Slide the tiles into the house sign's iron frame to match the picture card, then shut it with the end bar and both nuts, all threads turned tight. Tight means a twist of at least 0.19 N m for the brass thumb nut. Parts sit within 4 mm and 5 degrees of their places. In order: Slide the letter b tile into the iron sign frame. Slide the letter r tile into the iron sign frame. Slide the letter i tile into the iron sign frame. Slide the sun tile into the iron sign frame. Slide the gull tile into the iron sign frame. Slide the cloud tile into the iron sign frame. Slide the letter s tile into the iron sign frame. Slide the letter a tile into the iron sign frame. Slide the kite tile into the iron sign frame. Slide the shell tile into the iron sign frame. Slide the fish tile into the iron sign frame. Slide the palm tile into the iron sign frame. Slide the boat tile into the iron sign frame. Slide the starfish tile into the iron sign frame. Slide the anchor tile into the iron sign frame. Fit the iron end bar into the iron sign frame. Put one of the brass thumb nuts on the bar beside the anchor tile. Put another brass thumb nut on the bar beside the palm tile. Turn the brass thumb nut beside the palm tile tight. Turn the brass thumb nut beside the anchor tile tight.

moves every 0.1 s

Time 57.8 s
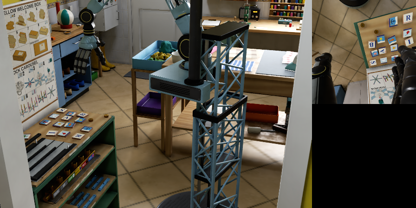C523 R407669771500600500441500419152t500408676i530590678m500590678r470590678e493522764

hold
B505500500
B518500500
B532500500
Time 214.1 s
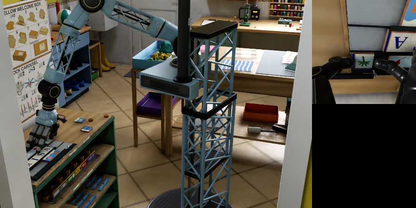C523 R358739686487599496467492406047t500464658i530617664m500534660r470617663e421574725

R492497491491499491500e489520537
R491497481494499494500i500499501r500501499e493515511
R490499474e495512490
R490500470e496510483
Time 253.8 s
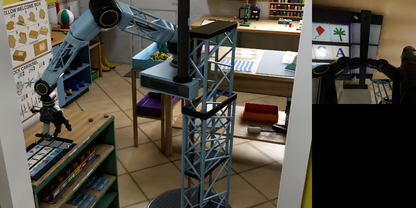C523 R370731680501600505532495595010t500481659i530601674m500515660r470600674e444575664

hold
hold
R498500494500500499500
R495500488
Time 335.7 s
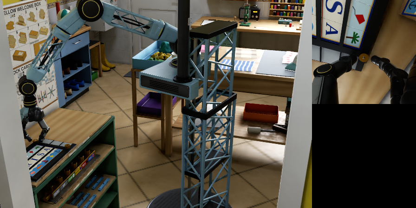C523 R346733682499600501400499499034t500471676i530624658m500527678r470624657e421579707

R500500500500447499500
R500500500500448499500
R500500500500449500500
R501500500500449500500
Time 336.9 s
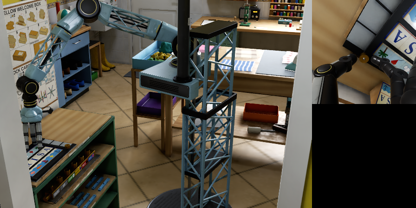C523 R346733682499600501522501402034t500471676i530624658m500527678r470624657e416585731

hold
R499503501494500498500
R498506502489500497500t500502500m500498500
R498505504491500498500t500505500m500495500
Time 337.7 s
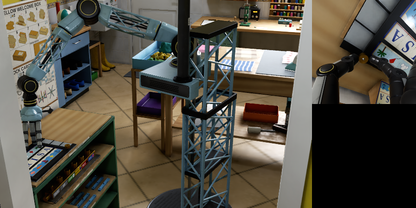C523 R346734682502599490522489403024t500476676i530624658m500524678r470624657e414589740

Rt500499500
Rm500495500
hold
Rm500495500
Rm500495500
Rm500495500
Rm500495500
Rm500494500
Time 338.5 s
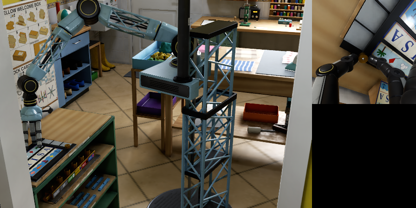C523 R346734681502599489522489403022t500474676i530624658m500519679r470624657e414589740

hold
Rt500505499i500501499m500493498r500500501
Rt500513496i500498502m500481492r500496503
Rt500521492i500494505m500469485r500493506
R500503502501502500500t500522490i500491507m500466482r500493506
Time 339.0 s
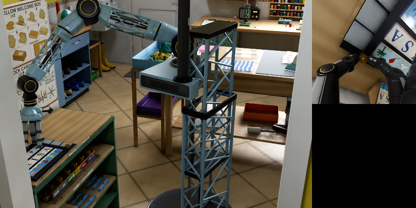C523 R346734681502599489522489403017t500477676i530619662m500518678r470620661e414589740

R500503502501508500500t500522491i500490508m500466483r500492506
R500503501500516500500i500493505r500492506
R500502501500523500500i500497502r500492506
R500502501501527500500i500498501r500492505
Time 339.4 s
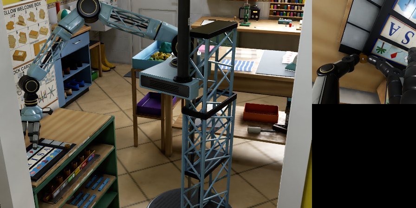C523 R346734682500599489497489401017t500477675i530609669m500518677r470611667e415586738

R500502501501530500500i500497502r500492505
R500502501501531500500i500496502r500492505
R500502501500531500500i500495503r500492505
R500502501500530500500r500492504
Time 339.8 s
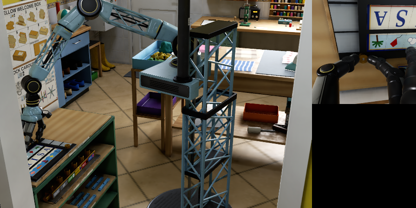C523 R345734682495599490456489411017t500477675i530605672m500518677r470602673e417582731

R500502501501527500500i500496502r500494503
R501502501501523500500
R503502500500515500500r500496502
R503502499i500497501r500497501
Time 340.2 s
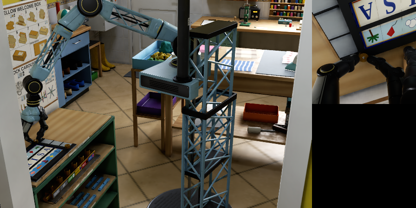C523 R345734682492599492434489425016t500478675i530601674m500517677r470596676e418579724

hold
Ri500496502
R503502499500502500500i500496502
R503502499500510500500
R503502498500518499500
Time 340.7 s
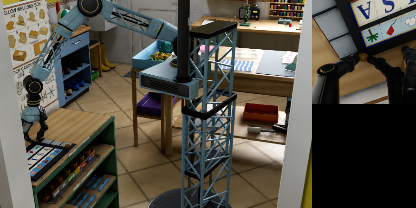C523 R345734683492599492431489429016t500478675i530596676m500517677r470595676e419578723

R503502497500514499500
hold
R503502497500502500500
hold
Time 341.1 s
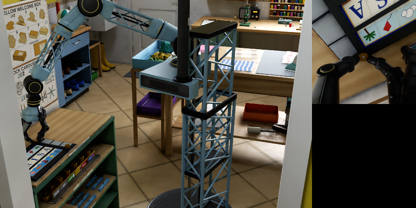C523 R345734683491599493423489437016t500478675i530596676m500517677r470595676e419578720

hold
Rt500516494i500499500m500475489
Rt500506498m500491497
Rt500499500i500501500m500500501
Ri500501500m500501500
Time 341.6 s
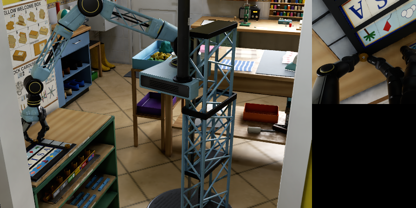C523 R345734682491599493423489438018t500476676i530595676m500518678r470595676e420577720

Rt500499500
Rm500501500
Rt500498500m500502500
Rt500494499i500509495m500508500r500510495
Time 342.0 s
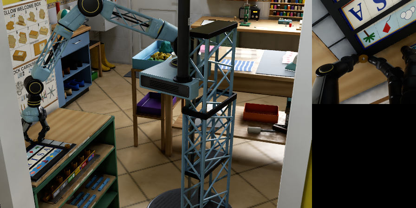C523 R345734682491599493422489438022t500474676i530596676m500520677r470595676e420577720

Rt500493500i500516491m500510501r500519489
Rt500495500i500521487m500511501r500520488
R500500500t500499500i500516489m500509501r500519487
R500497500t500501500i500513490m500507501r500513490
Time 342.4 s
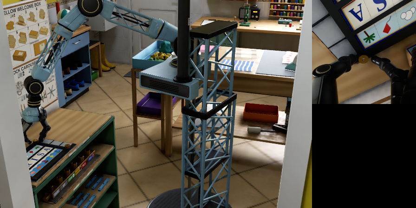C523 R346734682491599493422489438037t500469676i530616664m500529678r470617663e420578720

R500492500i500509493r500508494
R500485500i500507495m500499500r500505496
R501482500500499500500m500499500r500503498e504489506
R505487499501490499500t500502500i500501499m500495500
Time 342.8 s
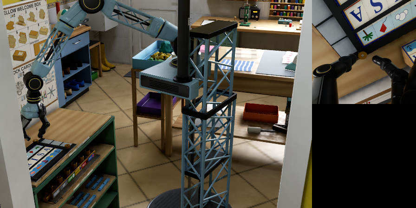C523 R346728682491599493424489436037t500470675i530624658m500531678r470624657e421574721

R511494497501480499500t500500501m500499500
R518497494501467499500t500504499i500499500m500493498r500498502
R523496491501456499500t500501500i500502498m500499500r500500499
R527496490502448499500t500502499i500502498m500497499r500499500
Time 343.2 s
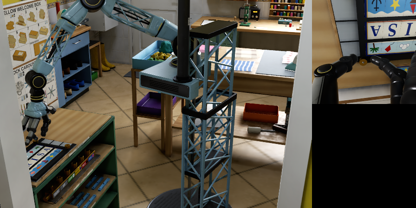C523 R354726679496600492467491406031t500472675i530621661m500526677r470623658e421572728

R528497489502445499500t500506498i500501499m500492498r500497503
R529498487502444499500t500499501i500504497m500501501r500502499
R529498488502444500500t500503500i500503498m500496500r500499501
R530499488502444500500t500497501i500505496m500504502r500501499
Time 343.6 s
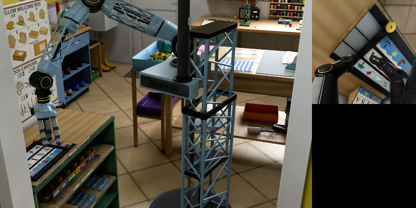C523 R366725674502600495548495412026t500474675i530623658m500524677r470622659e421573735

R530499488502444500500r500501499
R529500488501444501500r500505496
R529500488501444501500
R530500488501444501500r500502498
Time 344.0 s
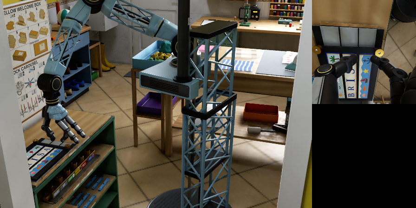C523 R379725669502600499597498477030t500472675i530625657m500526678r470625657e420574738

R530501488501445501500
R528502489500447501500
R526502490500452501500
R520501493499463501500e498505507
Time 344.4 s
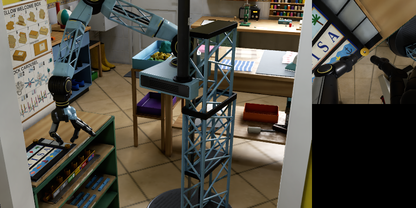C523 R390726664500600501587500549031t500472675i530625657m500526678r470625657e420575740

R514501495499476500500e498505506
R507501498500487500500e499504504
R503500498500493500500e500501501
hold
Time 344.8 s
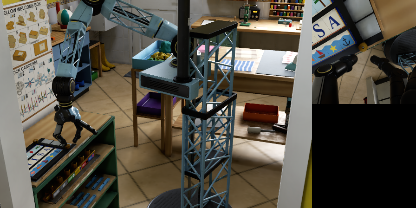C523 R393726663500600500576500565031t500472675i530625657m500526678r470625657e420576741

hold
hold
hold
R494505506
R488510511
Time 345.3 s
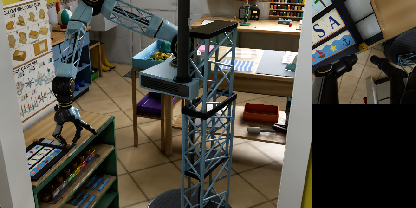C523 R392727664500600500576500565031t500472675i530625657m500526678r470625657e419577742

R488512511
R494511506t500501500m500498500
R499508502t500504500m500495500
R500505501
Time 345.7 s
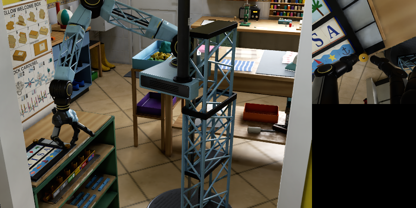C523 R389732666500600500576500565028t500473675i530625657m500524678r470625657e418580743

R500503501t500504501m500495500
R500501500500503500500t500504501m500495500
R500500499500518500500t500499500m500495500
R500500500500534500500t500501499m500498499
